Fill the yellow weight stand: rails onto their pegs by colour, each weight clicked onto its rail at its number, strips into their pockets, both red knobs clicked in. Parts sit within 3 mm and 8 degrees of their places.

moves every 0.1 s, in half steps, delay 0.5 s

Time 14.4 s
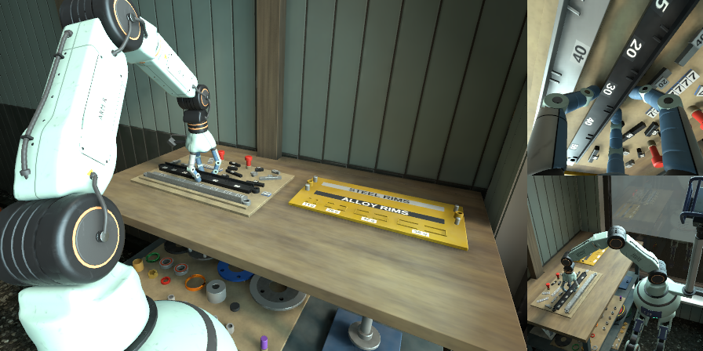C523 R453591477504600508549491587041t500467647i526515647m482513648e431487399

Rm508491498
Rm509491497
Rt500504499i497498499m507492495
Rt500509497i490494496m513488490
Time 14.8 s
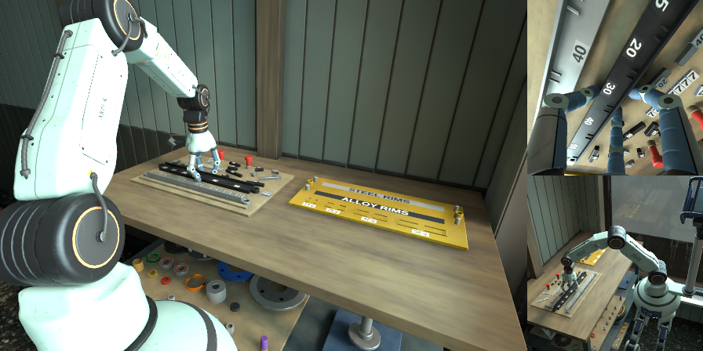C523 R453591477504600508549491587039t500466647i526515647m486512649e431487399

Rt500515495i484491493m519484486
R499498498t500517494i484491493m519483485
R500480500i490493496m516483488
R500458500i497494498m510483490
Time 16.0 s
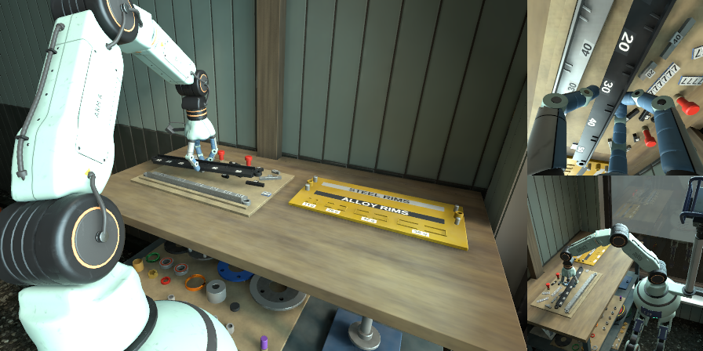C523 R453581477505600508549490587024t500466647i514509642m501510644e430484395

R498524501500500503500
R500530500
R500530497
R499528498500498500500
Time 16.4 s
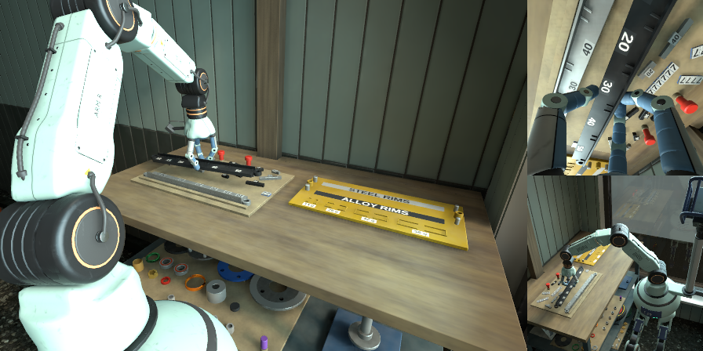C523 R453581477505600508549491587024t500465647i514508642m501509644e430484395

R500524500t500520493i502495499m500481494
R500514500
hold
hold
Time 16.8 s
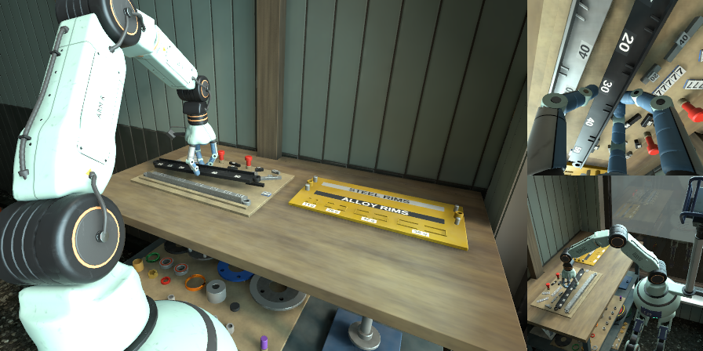C523 R453585477503600508549491587024t500465647i515508643m500508644e431485397

hold
R502500499t500516495i501497500m502489496
Rt500505499i500499500m500496499
Rt500499500i501500500m499500500
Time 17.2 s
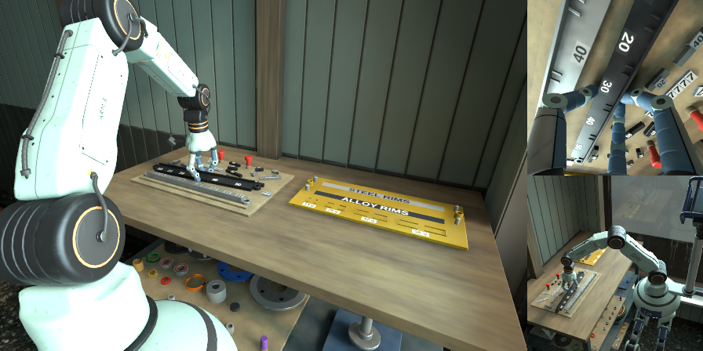C523 R453591477503600508549491587024t500464647i515507643m500508644e431487399

Rt500497500i503501500m497501500
Rt500495500i505502500m495502500
Rt500490499i514508502m475510501
Rt500493499i514509503m466515500
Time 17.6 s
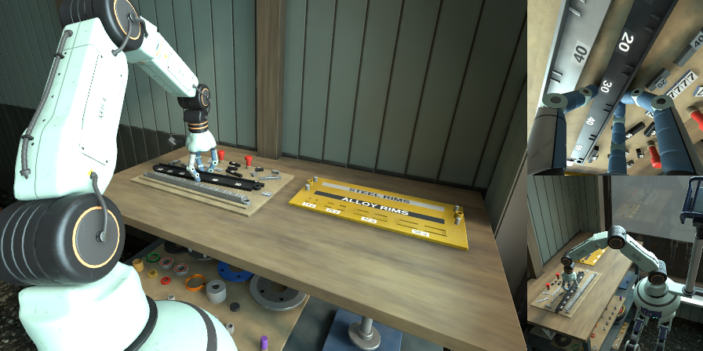C523 R453591477503600508549491587024t500464647i515508643m500508644e431487399

Rt500499500m470509501
R500498500t500506500m486503501
R500486500t500509500m497498501
R500472500i501501501m502498501
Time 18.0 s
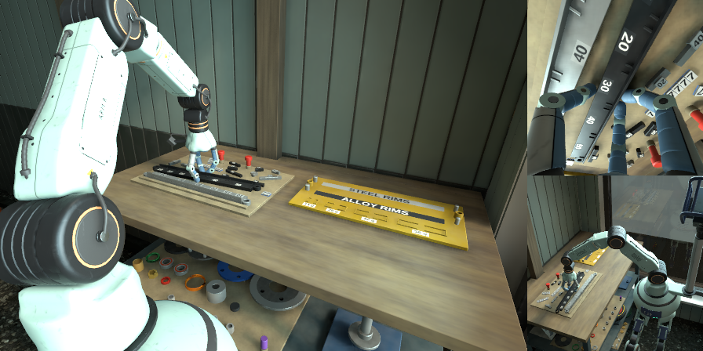C523 R453591477503600508549491587032t500460647i519509643m497511645e431487399

R500466500
R498468501m501499500
R498482501
hold
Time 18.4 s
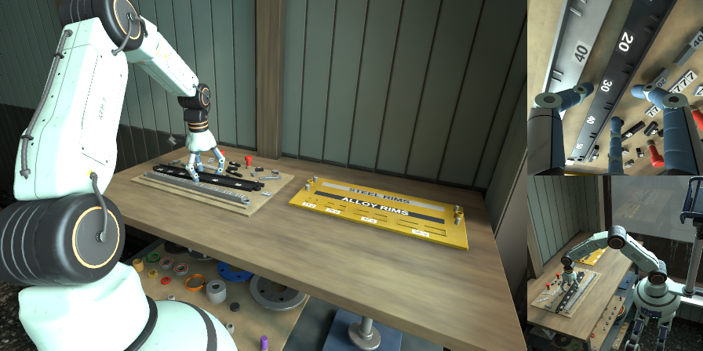C523 R453590477503600508549491587062t500458647i531517646m466520646e431487399

hold
hold
R500500500
hold
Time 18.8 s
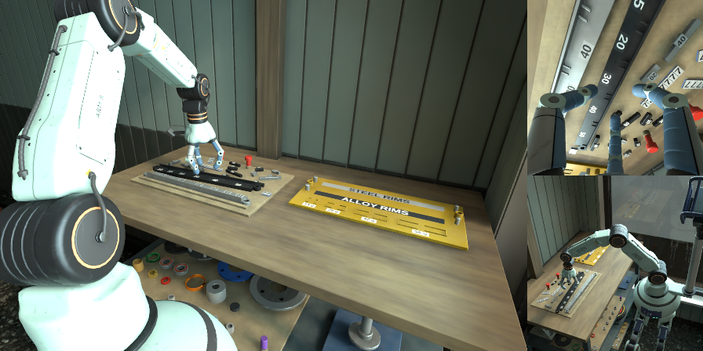C523 R453584477503600508549491587058t500463647i532518647m468519647e430485396

hold
R499504498500494500500
R495508496500488500500
R494510495499486498500
R495508496499488498500
hold
R500502500500498500500
hold
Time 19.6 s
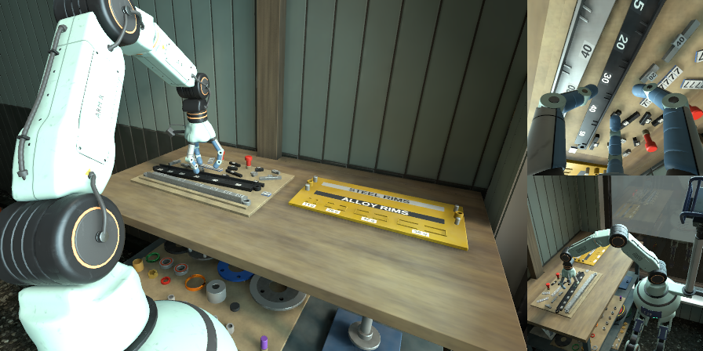C523 R452584477503600508547491588057t500463647i532518647m468519647e430485396

hold
hold
R500516500
R499530498503500500500
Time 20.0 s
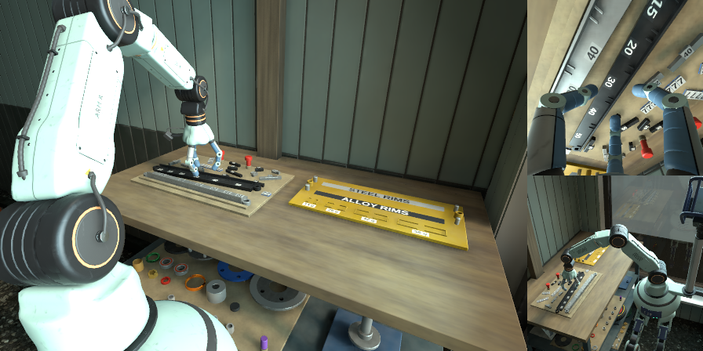C523 R451585476503600508540492591057t500463647i532518647m468519647e430485396

R499530498
R500522500
R500512500
hold
hold
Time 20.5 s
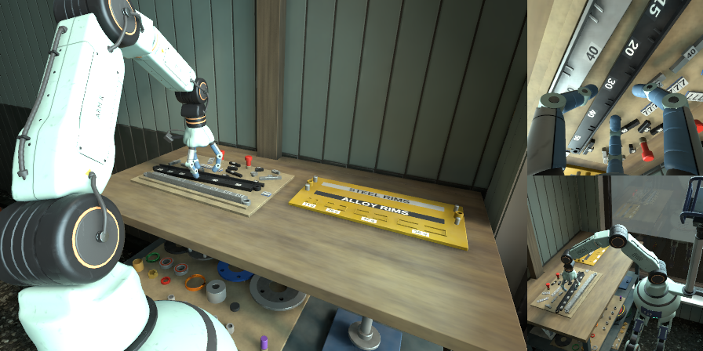C523 R451588476503600508539491592057t500463647i532518647m468519647e430485397

hold
R500502500t500505500i495498500m504497500
hold
Rt500505500i495497500m504497500
Rt500505500i495497500m504497500
Rt500505500i495497500m500500499
Rt500505500i495497500m499500500
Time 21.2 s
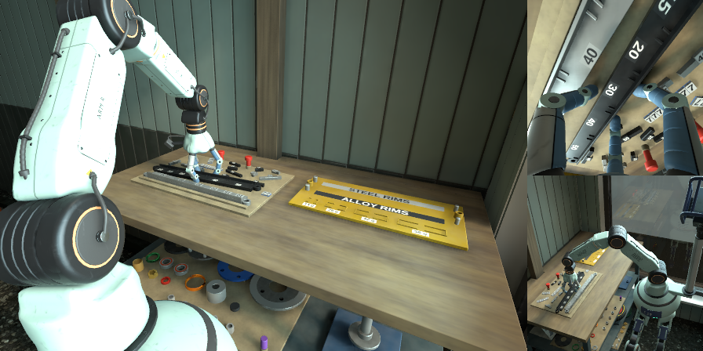C523 R451592476503600509539491592057t500464647i532518647m468519647e430486398

Rt500501500i495496500
Ri495496499m499500500
Ri494495499
Ri494495499
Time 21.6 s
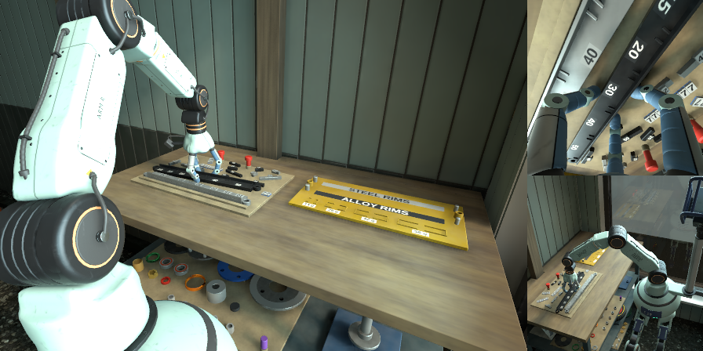C523 R451592476503600509539491591048t500468647i527516647m472516647e430486398

hold
Ri494495499
Ri494495499
Rt500506498i495494497m504498499
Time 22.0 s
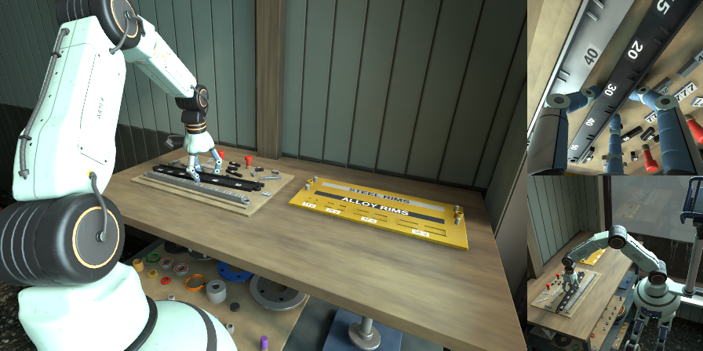C523 R451591476503600509539491591045t500468647i523515648m471516647e430486398

Rt500511496i489491493m511494496
Rt500517494i484487489m517490493
R500498500t500517494i484486490
R500478503i488486493m508492497
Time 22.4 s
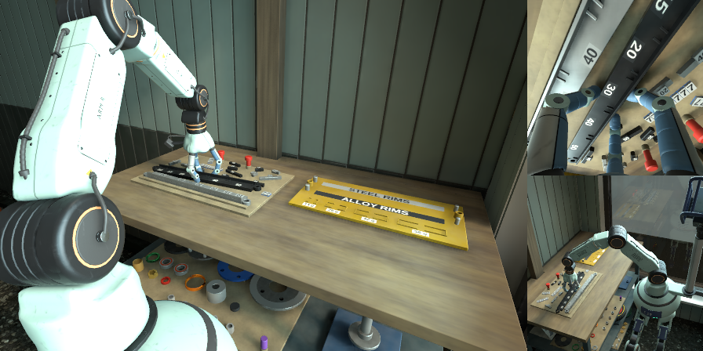C523 R451591476503600509539491591043t500468647i519514648m471516646e430486398

R501456502i493486495m503493499
R500444500i495486495m500493499
R499446498i496484495
R499466498
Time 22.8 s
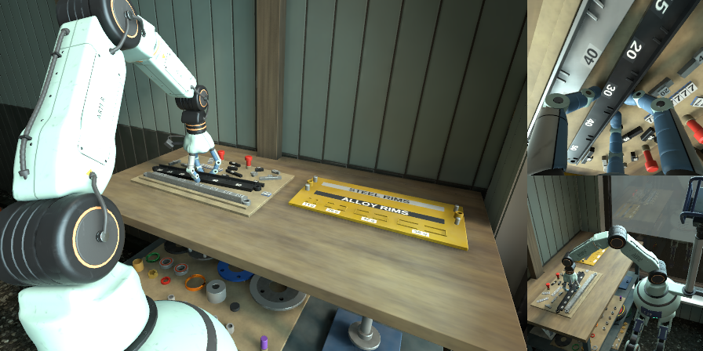C523 R451592476503600509539491591034t500469646i514513645m479514644e430486398

Ri498483495m501493498
hold
Ri498483495m500493499
R500498500
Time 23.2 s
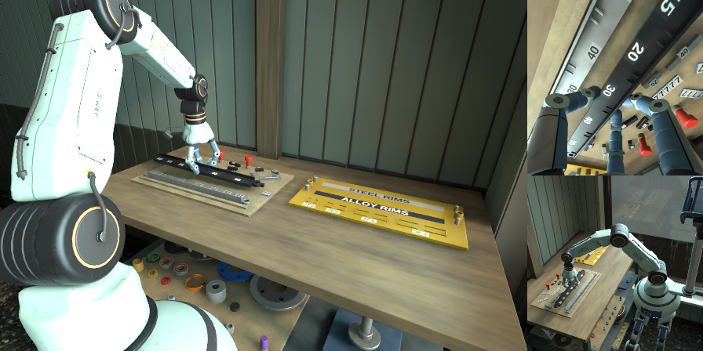C523 R451584476503600509539490591030t500468647i510512644m483512643e430484395

Rt500519493i499483495m498493499
hold
hold
R508478497i499484495m497492499
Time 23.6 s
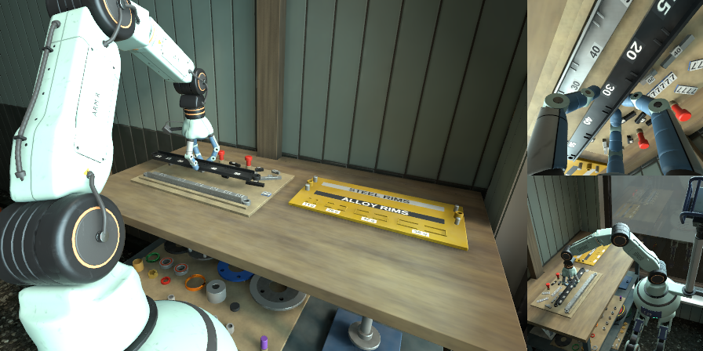C523 R451580476503600509539490591029t500467647i511511645m483511643e430483394

R524462492
R553462481497502500500
R583472471
R603484464
R612492460497502500500
R615496460496502501500
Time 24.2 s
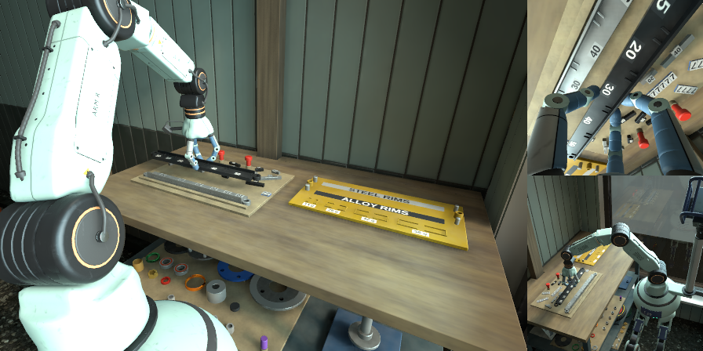C523 R451580476503600509539491591030t500467647i511510645m483511643e430482393

R616496459i500485496m497492499
R613498458497502500500
R615498460496502498500
R615498460496502498500
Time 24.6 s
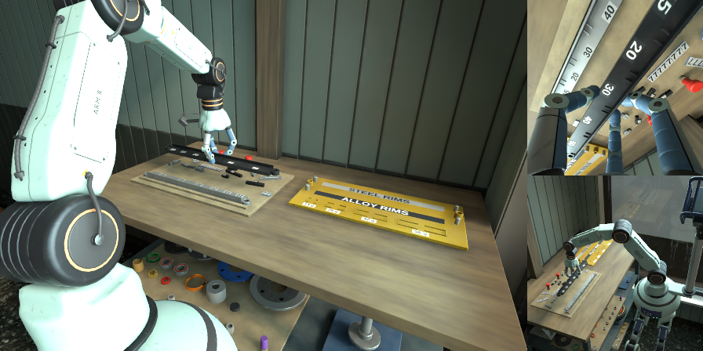C523 R468573470503600508540492591030t500467647i511510644m482510643e436480390

R615498460497502500500
R616496459497502500500
R616496459496502498500
R615498460496502498500
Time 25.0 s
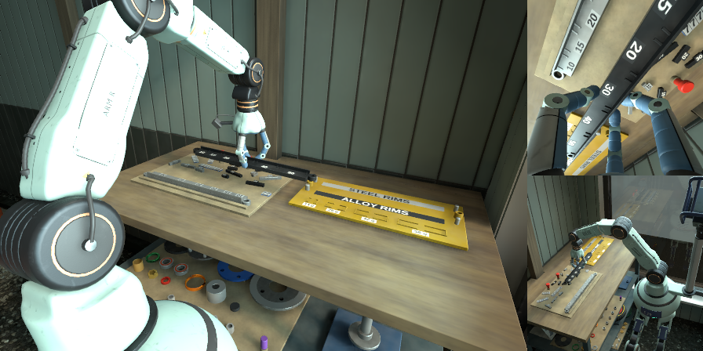C523 R494573462502600506541494591030t500467647i511510644m482510643e447481390

R612498460
R616498459497502500500
R616498459
R617498460497502500500
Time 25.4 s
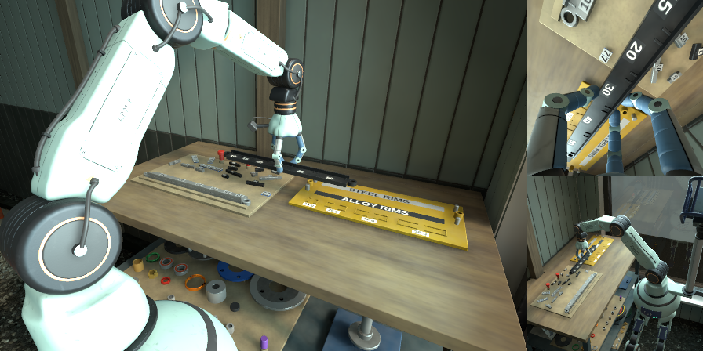C523 R516573454502600504542496591030t500467647i511510644m481510643e462485390

R613500461496502498500
R601514465
R583526471499502498500
R553534481
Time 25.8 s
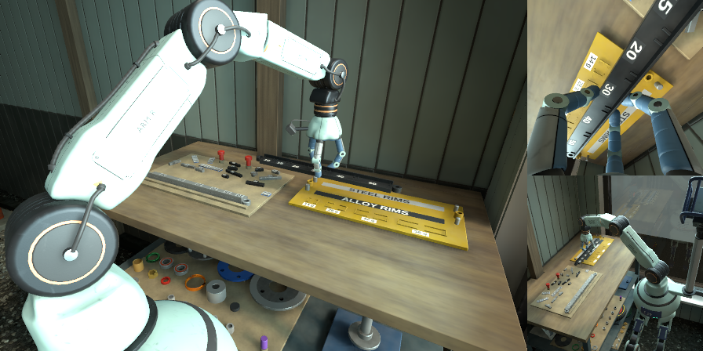C523 R545573444503600501544498590030t500467647i511510644m481510644e478494389

R526534491
R507520500
hold
hold
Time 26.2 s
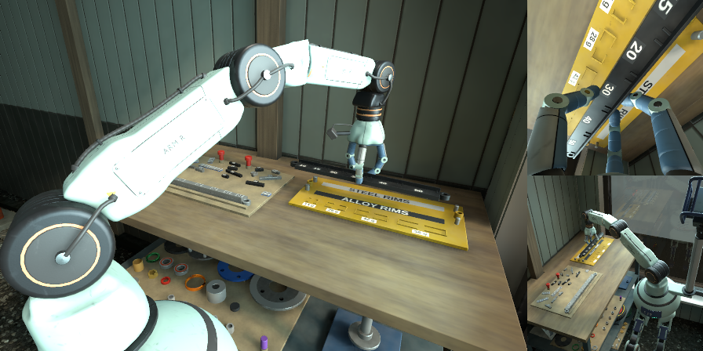C523 R568574437503600499545500589030t500467647i511510644m481510644e497511387

hold
hold
R498510501500500497500
R498520501501498494500
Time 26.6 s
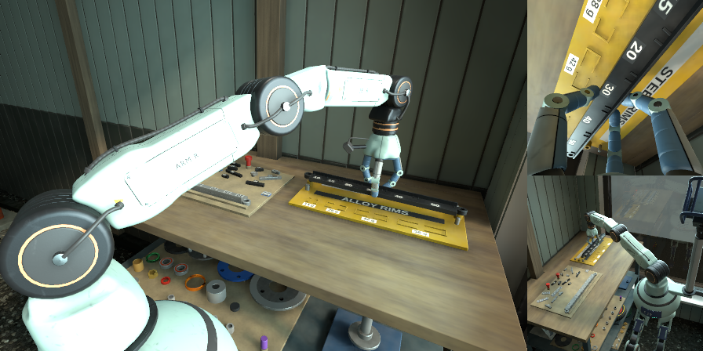C523 R578582433503600498545500589030t500467647i511510644m481510644e503521387

R498514501
hold
hold
hold
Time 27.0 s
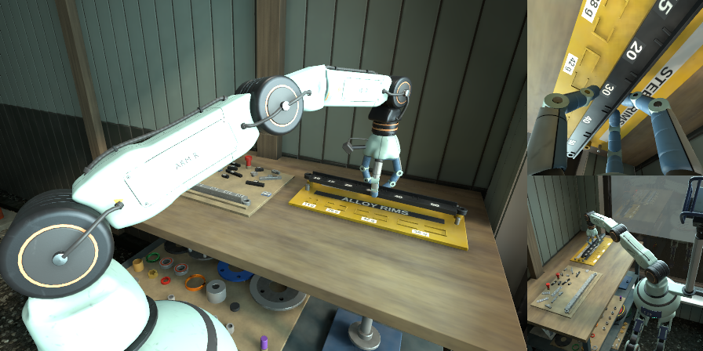C523 R578582433503600498545500589030t500467647i511510644m481510644e503521387

hold
hold
hold
R499504498
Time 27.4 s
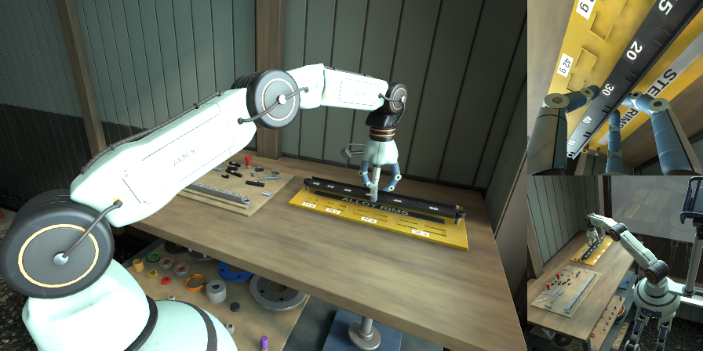C523 R578585434505600499545498589030t500467647i511510644m481510644e502518387

R499512498
R499516498
R500516500499500498500
R500514500
R499512498
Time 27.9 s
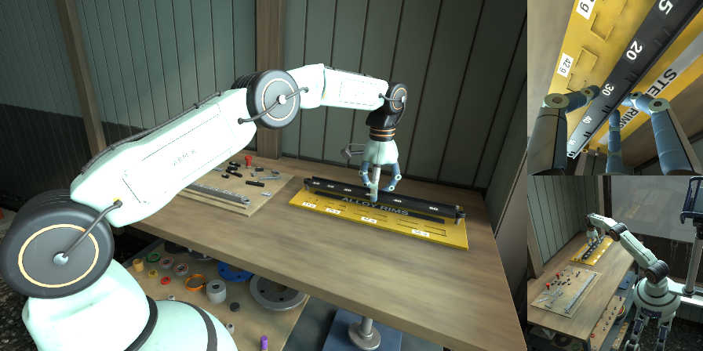C523 R578585434505600499545498589030t500467647i511510644m481510644e502518387

R499506498
hold
hold
hold
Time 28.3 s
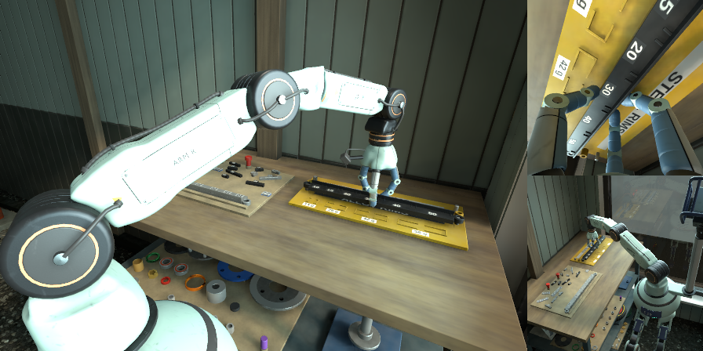C523 R578589433506600499545498589030t500467647i511510644m481510644e501518387

hold
R500500500t500511497i498495499m499497500
Rt500499500i499500500m500499500
Rt500498500i502501500m498501500
Rt500496500i504501500m496502500
Rt500493499i516506501m490505501
Ri522508501m488507502
Rt500499499i520507501m491505502
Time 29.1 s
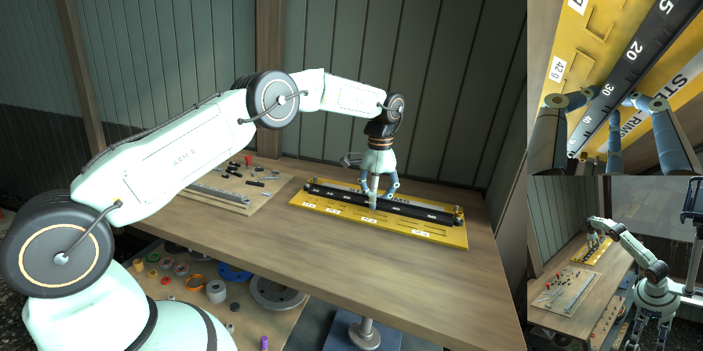C523 R578591433506600499545498589031t500466647i511511644m481510644e501518388

Rt500504500i510503501m495503502
R500492500t500505500i502500501
R500478500m499501501
R500468500
R500466500
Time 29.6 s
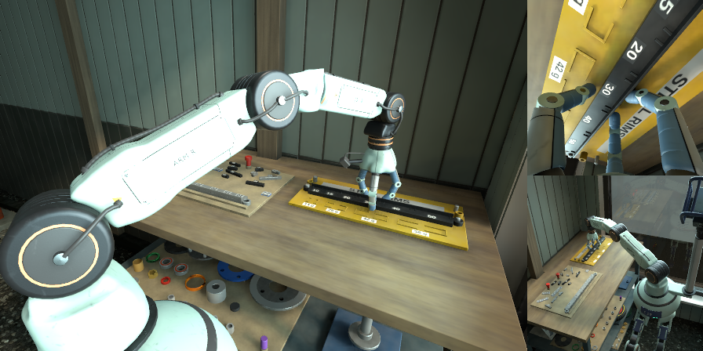C523 R578591433506600499545498589050t500459647i522516645m473515645e501519388

R500476500
R500488500
hold
hold
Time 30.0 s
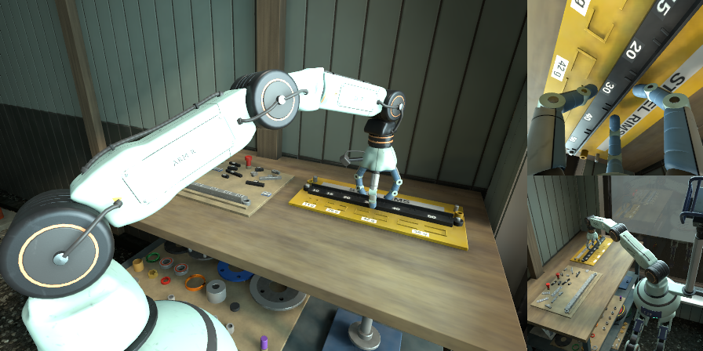C523 R578589433506600499545499589058t500463647i532519646m468518646e501518387

hold
hold
R494480502500498500500i501500500
R482462506500492500500
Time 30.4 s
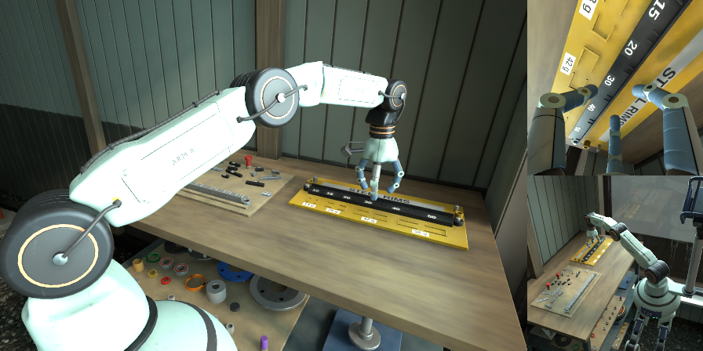C523 R578583433506600499545498589057t500463647i531518647m468518647e501517387

R451458514497474502500
R421466521495458504500
R399480528494446505500
R387492532495440506500
R385498533495438506500
R384498531495436506500
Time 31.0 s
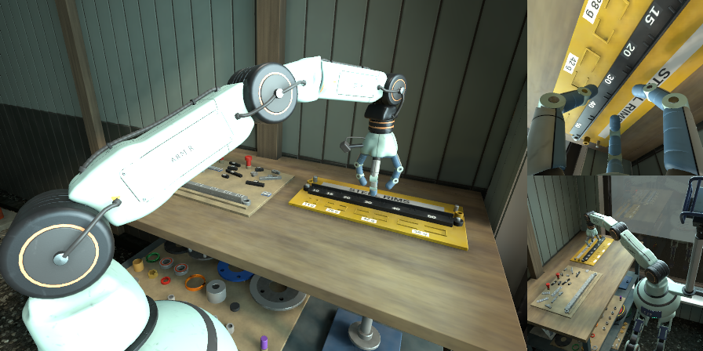C523 R576579434506600499542498591057t500463647i532518647m468518647e500514387

R384498531495438506500
R384498531494438509500
R387498532494438509500
R385500533497438510500
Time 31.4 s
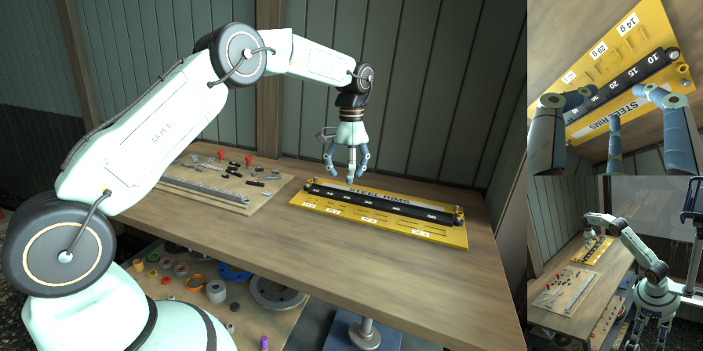C523 R558575438505600497511503599057t500463647i532518647m468518647e485499389

R384500531497438510500
R384498531497438510500
R383498534497438510500
R385500533498438511500t500499500
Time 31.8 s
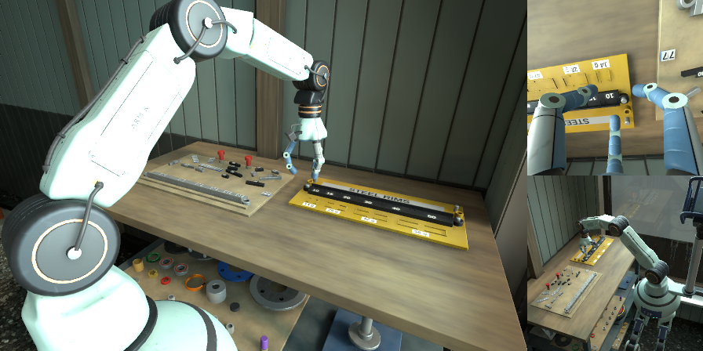C523 R529574446502600494457506590057t500463647i532518647m468518647e468489391

R387500532498438511500
R384498531498438511500
R384500531500440513500
R383500534500438513500
